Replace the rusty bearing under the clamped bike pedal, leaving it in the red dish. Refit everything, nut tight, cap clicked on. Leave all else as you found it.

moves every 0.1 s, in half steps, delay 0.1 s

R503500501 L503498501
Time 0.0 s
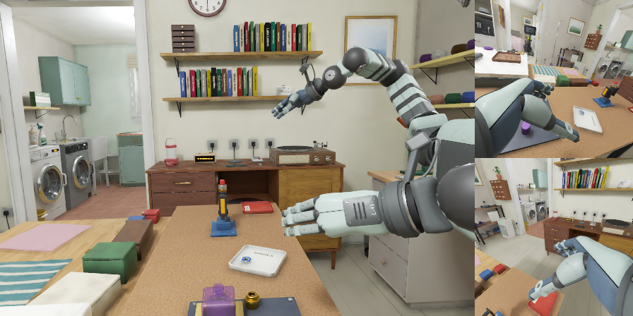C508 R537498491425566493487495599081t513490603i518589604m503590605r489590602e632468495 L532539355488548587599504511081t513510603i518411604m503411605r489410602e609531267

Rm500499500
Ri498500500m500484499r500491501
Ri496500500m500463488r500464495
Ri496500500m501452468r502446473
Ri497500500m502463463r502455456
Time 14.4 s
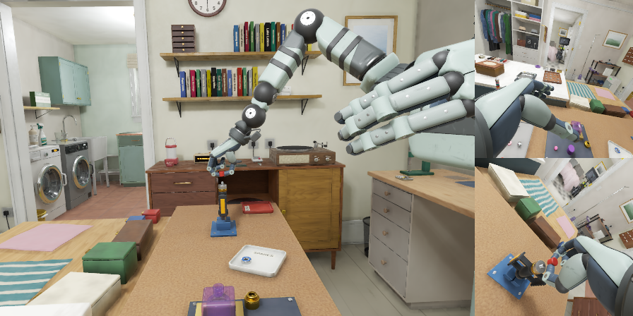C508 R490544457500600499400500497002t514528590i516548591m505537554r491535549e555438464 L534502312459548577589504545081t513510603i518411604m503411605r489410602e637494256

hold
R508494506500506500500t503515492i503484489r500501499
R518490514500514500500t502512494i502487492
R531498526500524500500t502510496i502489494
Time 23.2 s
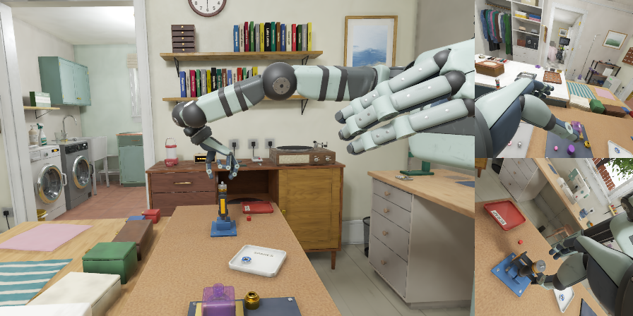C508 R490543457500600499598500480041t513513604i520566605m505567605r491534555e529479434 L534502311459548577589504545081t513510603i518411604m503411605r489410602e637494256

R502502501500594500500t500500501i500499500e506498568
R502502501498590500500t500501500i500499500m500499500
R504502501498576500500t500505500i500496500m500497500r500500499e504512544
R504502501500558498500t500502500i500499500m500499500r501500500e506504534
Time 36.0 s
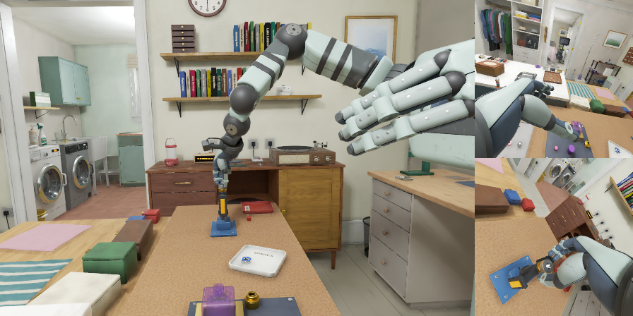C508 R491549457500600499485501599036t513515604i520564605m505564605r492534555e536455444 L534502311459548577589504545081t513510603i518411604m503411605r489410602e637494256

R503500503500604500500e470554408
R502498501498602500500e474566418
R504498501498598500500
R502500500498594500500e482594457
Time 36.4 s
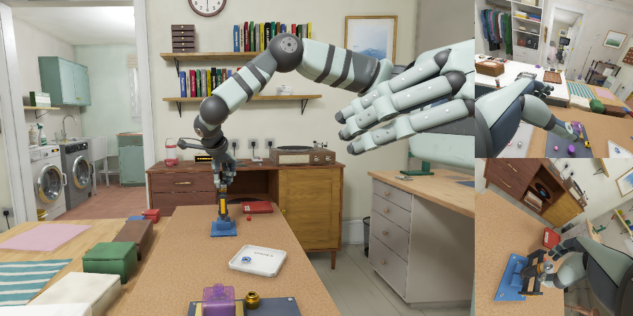C508 R491549458500600500560500580036t513515604i520564605m505564605r492534555e530470427 L534502311459548577589504545081t513510603i518411604m503411605r489410602e637495256

R501500496496592501500
R503496495498598499500e491568521
R505500497498598499500e495542550
R506498501498584500500e499516556
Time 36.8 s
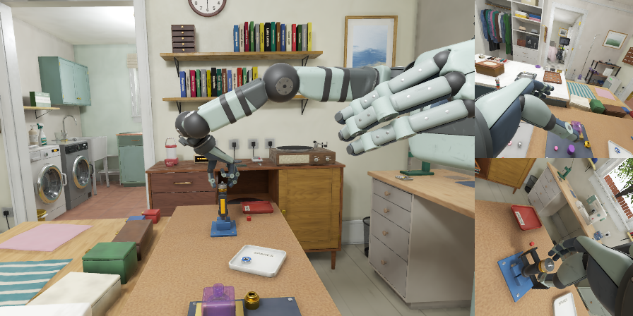C508 R490549456500600500598500519036t513515604i520564605m505564605r492534555e528483430 L534502311459548577589504545081t513510603i518411604m503411605r489410602e637495256

R505498503498562500500e501504547
R504498501498532500500
hold
hold
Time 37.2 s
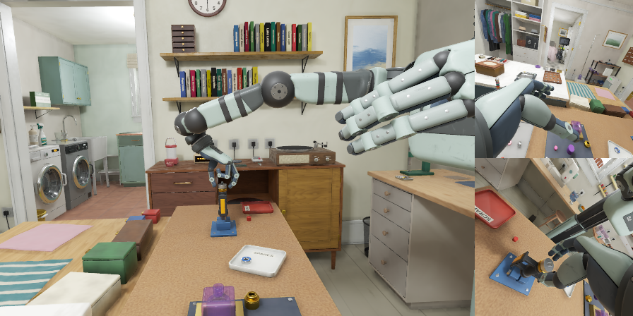C508 R491549456500600499598500482036t513515604i520564605m505564605r492534555e528483436 L534502312459548577589504545081t513510603i518411604m503411605r489410602e637495256

R502498501500500500500
hold
hold
R504500501
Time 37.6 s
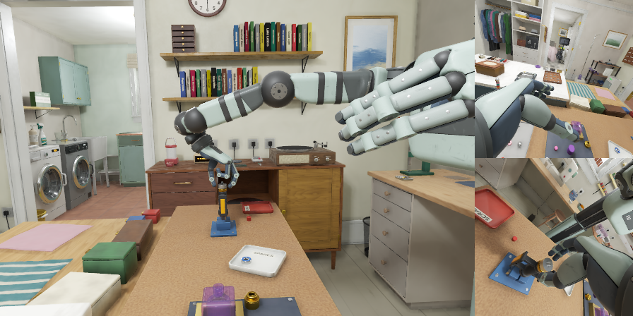C508 R490549456500600499598500482036t513515604i520564605m505564605r492534555e528483436 L534502311459548577589504545081t513510603i518411604m503411605r489410602e637495256

hold
Rt500502500i500497500m500498500
R502500501500498500500t500505500i500495500m500495500
Ri500495500e498494500
R502498501500496500500t500504500i500495500m500495500
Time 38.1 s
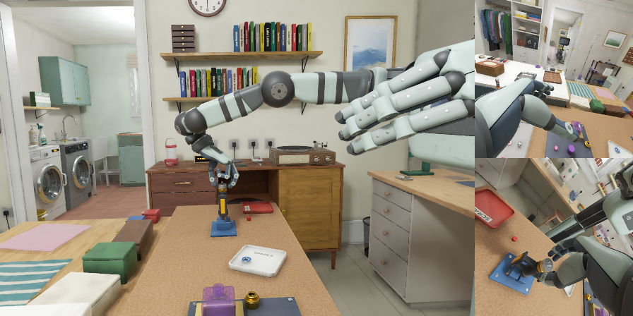C508 R490549456500600499598500483030t513518604i520560605m505561605r492534555e528483436 L534502311459548577589504545081t513510603i518411604m503411605r489410602e637495256

R502498501500488500500t500504500i500495500m500495500
R504498501500466502500t500504500i500495500
R502498501500440502500t500504500i500494500m500495500
R503498503500416500500t499499500i500496500m500495500
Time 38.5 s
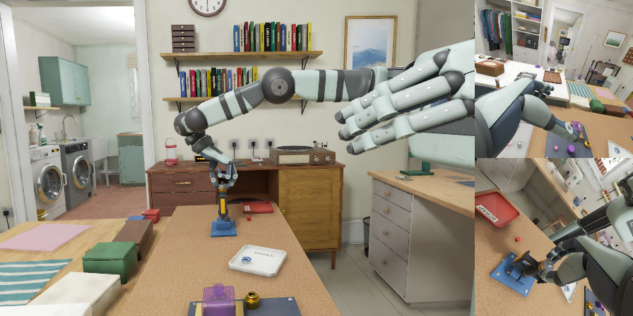C508 R490549456500600499600500501021t513522605i520555606m505555605r492534555e529478432 L534502312459548577589504545081t513510603i518411604m503411605r489410602e637495256

R503498503500400500500t500502499i500497499m500499499
R501498504500396502500t500509498i499496498m500497498r500500499
R501498504502396501500t501515496i499494498m500496498r500500497
R501496504502396501500t501515496m500495498e530426460
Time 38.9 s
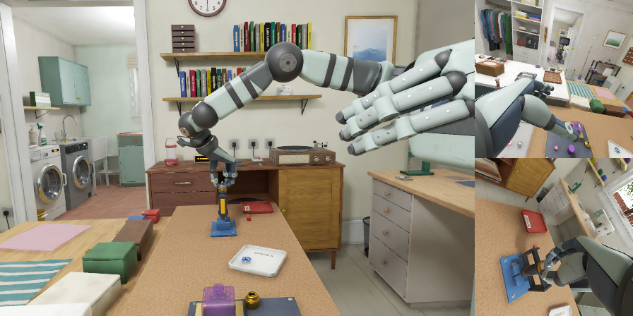C508 R491549457500600499572501569019t513522604i520554605m505554605r492534555e533463423 L534502311459548577589504545081t513510603i518411604m503411605r489410602e637495256

R501496504500394502500i499493498m500494498
R501496504500396502500r500500498
R501496504500396502500r500500498
R501498504500394502500r500500498
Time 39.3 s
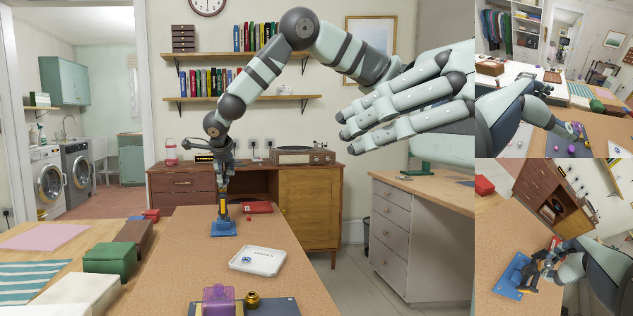C508 R491549457500600499500501600018t513523604i520553605m505554605r492534552e540449417 L534502311459548577589504545081t513510603i518411604m503411605r489410602e637494256

R500496502500396502500
R500496502502396501500t501514496r500500498
R499496502500396502500
R500496502500398502500
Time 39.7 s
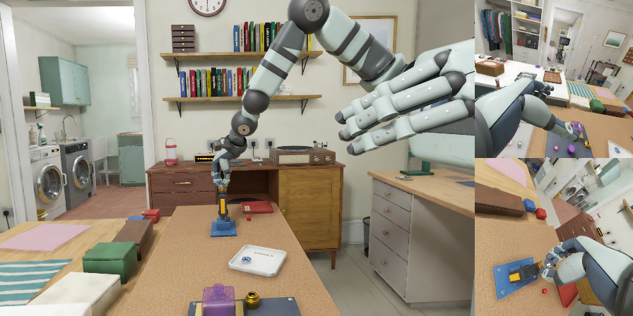C508 R491549457501600499428501570018t513523604i520554605m505554605r492534550e544441424 L534502311459548577589504545081t513510603i518411604m503411605r489410602e637494256

R500498502500400502500r500501498
R500496500500400502500
R500496500500398502500
R500498500500396502500
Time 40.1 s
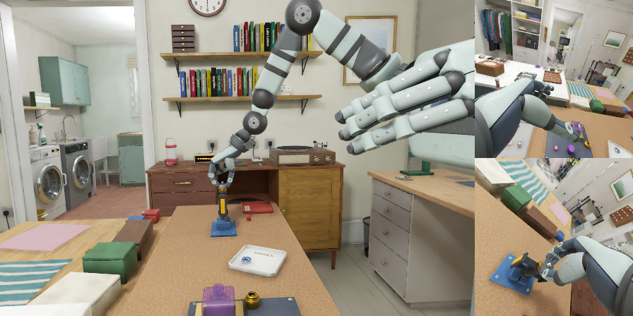C508 R491549456501600499400501501018t513523604i520553605m505554605r492535548e544441444 L534502312459548577589504545081t513510603i518411604m503411605r489410602e637494256

R500498498500394502500r500501499
R499496496500394500500
R501496494500394500500
R501498494500392502500
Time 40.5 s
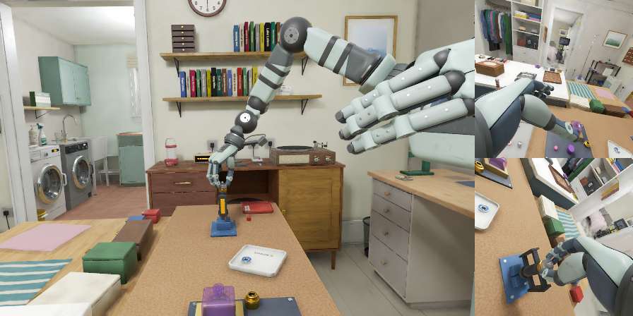C508 R490549456500600499429500430018t514523604i520553605m505553605r492536547e542451457 L534502312459548577589504545081t513510603i518411604m503411605r489410602e637494256

R502498491500394500500
R502498491500404500500
R502498491500414500500
R502498491500420500500e499592537
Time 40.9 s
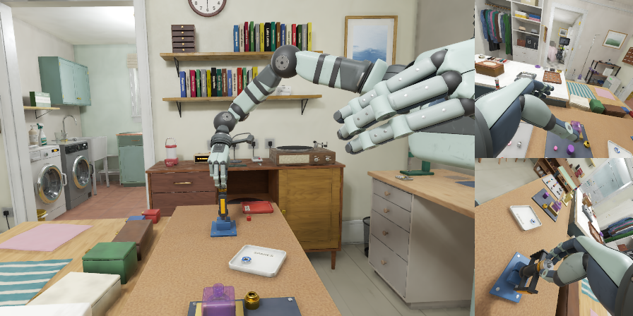C508 R490549456500600499496499400018t514521604i520552605m505552604r492536547e538469466 L534502312459549577589504545081t513510603i518411604m503411605r489410602e637494256

R503498495502426501500e500576527
R503498495500430502500t499516496i500496499m500498499
R503498495502424500500
R501498496502410500500e478538460
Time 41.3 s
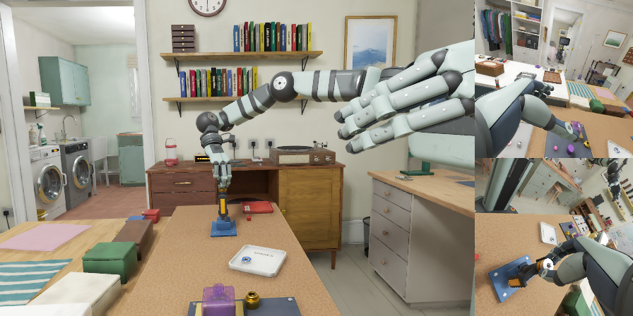C508 R491549456499600499551500414018t514522604i520552605m505552604r492536547e538483468 L534502312459548577589504545081t513510603i518411604m503411605r489410602e637494256

R503498495502400500500e473516445
R503498497502396500500t498515496i498493498m500496499e473496437
R503498497502394500500e474482434
R503498497502392500500e480474431
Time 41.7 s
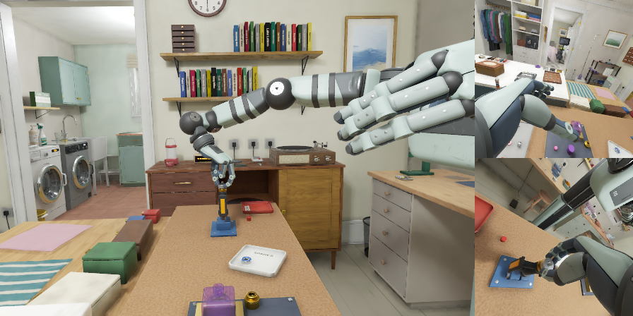C508 R490548457499600499596500472018t514523604i520554606m505554605r492536547e532483456 L534502312459548577589504545081t513510603i518411604m503411605r489410602e637494256

R504498499502400500500
R504498499502418500500e485494446
R504498499502440500500e491490453
R504498499502470500500
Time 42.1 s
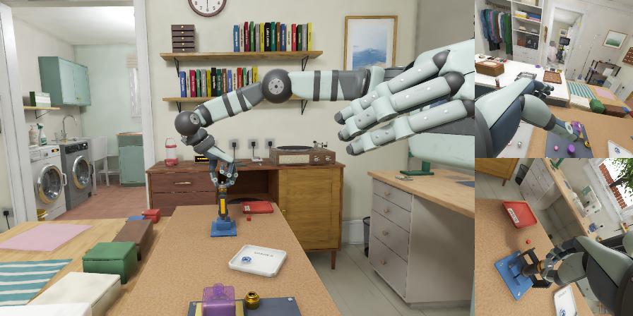C508 R490548457500600499592500539018t513523604i520554606m505554605r492536547e530479445 L534502311459548577589504545081t513510603i518411604m503411605r489410602e637494256

hold
Rt500513496m500494497
hold
hold
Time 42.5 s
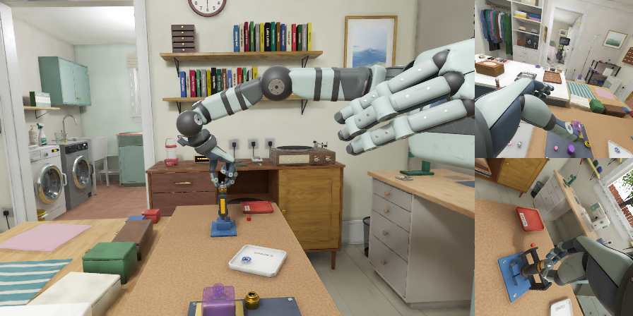C508 R490548457500600499589500546018t513523604i520554606m505554605r492536547e529479444 L534502312459548577589504545081t513510603i518411604m503411605r489410602e637494256

Rt501512497i499493498m500495498
R504498499500502500500t500505499i500497499m500498499
R504498499500504500500t500499500i500501500m500501500
R504498499500510502500
R504498499500530502500i499501500m500501500
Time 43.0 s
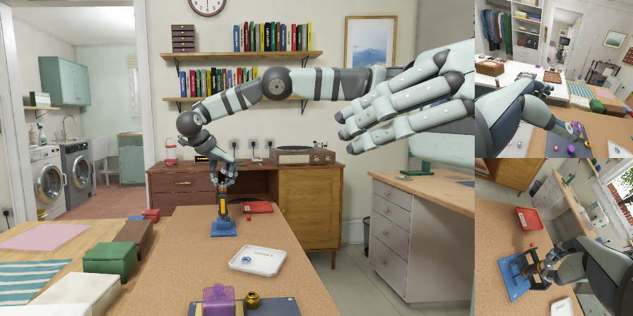C508 R490548457500600500590500543021t513522605i520555606m505555605r492536547e529479444 L534502312459548577589504545081t513510603i518411604m503411605r489410602e637494256

R504500499498554500500t500499500i500501500m500501500
R504500499498580500500t500498500i500502500m500502500
R502498500500598500500t500494499i500507499m500506500r500499502
R502498500500604498500t500493499i500508499m500507500r500499504
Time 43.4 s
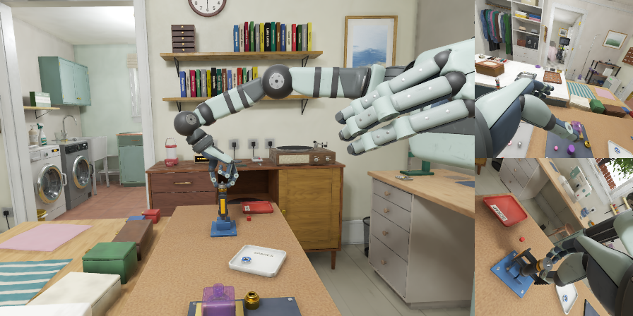C508 R491548456500600499599500487025t513520604i520558606m505557605r492536547e532477452 L534502311459548577589504545081t513510603i518411604m503411605r489410602e637494256

R502500500498604500500t500495500i500506500r500499504
R502498500500604500500r500499505
R504498499500606500500r500499505
R502498500498606500500t500501500
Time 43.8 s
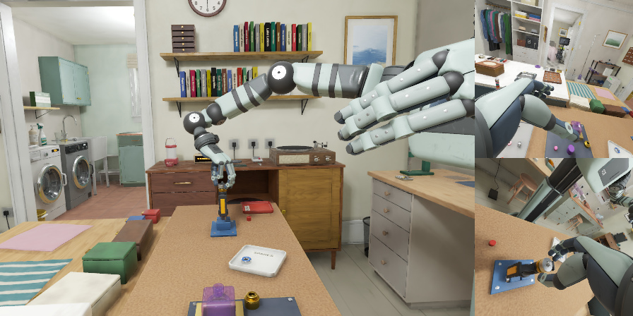C508 R490548456500600500559500420036t512514604i520564606m505563605r492534553e538470466 L534502312459548577589504545081t513510603i518411604m503411605r489410602e637494256

R502498501498604500500t500501500
R502498501500604500500r500500501
R502498501500604500500r500500501
R500498502498604500500e560464547
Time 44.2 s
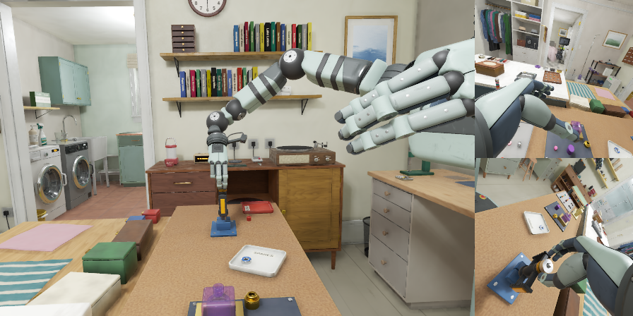C508 R490548456500600500483500401036t513515604i520564606m505563605r492534555e550459477 L534502312459548577589504545081t513510603i518411604m503411605r489410602e637494256

R500500502498604500500
R500500502500604500500
R501498504500606500500e538480520
R501498504500606500500
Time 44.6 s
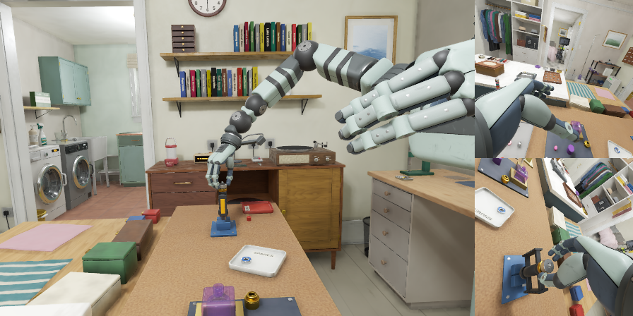C508 R490549456501600499417500444035t513515604i520564606m505563605r492534555e561454485 L534502312459548577589504545081t513510603i518411604m503411605r489410602e637494256

R500498502500604500500
R499498502500600500500
R500498502500596500500e457484447
R500498500500596502500
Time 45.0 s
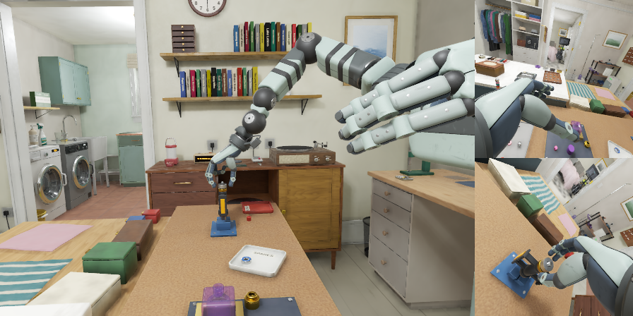C508 R490549456501600499401501517035t513515604i520564606m505563605r492534555e557449477 L534502312459548577589504545081t513510603i518411604m503411605r489410602e637494256

R500498502500596502500
R500498502500598500500
R502498501498602500500
R502500501498606500500
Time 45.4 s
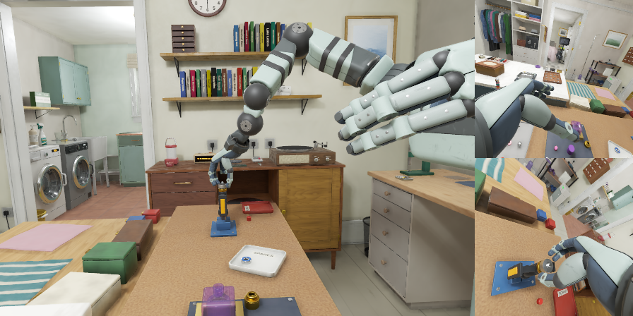C508 R490548457500600499439501579035t513515604i520564606m505563605r492534555e543449457 L534502311459548577589504545081t513510603i518411604m503411605r489410602e637494256

R503500503500608498500
R505500503500608498500e457544414
R505502503500606500500e466544409
R505500503500604500500e470554408
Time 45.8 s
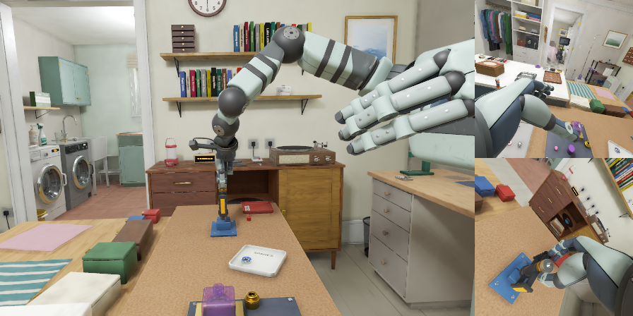C508 R491549457500600499516501599035t513515604i520564606m505563605r492534555e534457439 L534502311459548577589504545081t513510603i518411604m503411605r489410602e637494256

R505498503500604500500e471576422
R502498501500598500500e474596434
R500502498498590500500e486592456
R501500496496586501500
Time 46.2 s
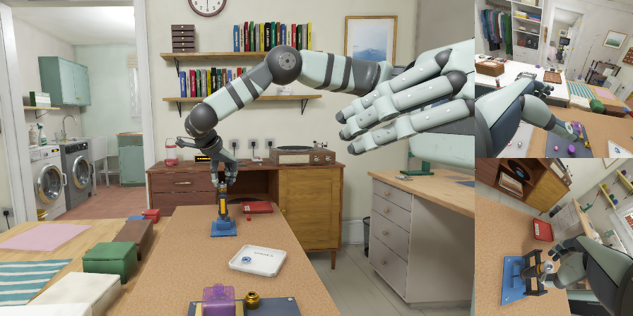C508 R490549457500600500579500561035t513515604i520564606m505563605r492534555e529475425 L534502311459548577589504545081t513510603i518411604m503411605r489410602e637494256

R505498497496592501500e493562522
R504498499498596500500e495534550
R504498501498586499500e495516557
R504498501498566499500e499508548
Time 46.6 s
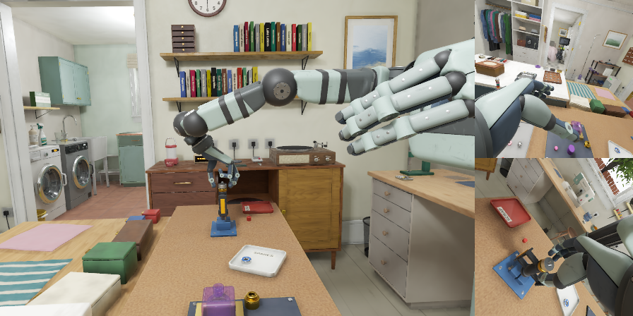C508 R490549456500600499600500497035t513515604i520564606m505563605r492534555e528483433 L534502311459548577589504545081t513510603i518411604m503411605r489410602e637495256

R504498501500536500500
hold
hold
hold
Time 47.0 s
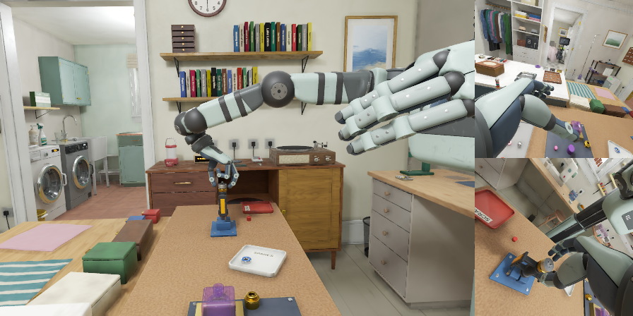C508 R490549456500600500598500482035t513515604i520564606m505563605r492534555e528483436 L534502311459548577589504545081t513510603i518411604m503411605r489410602e637495256

Rt500502500i500497500m500499500
R503500503498498500500t500505500i500494500m500496500e499496502
R502500501498496500500e498488500
R504498501500490500500t500504500i500494499m500496500e499486496
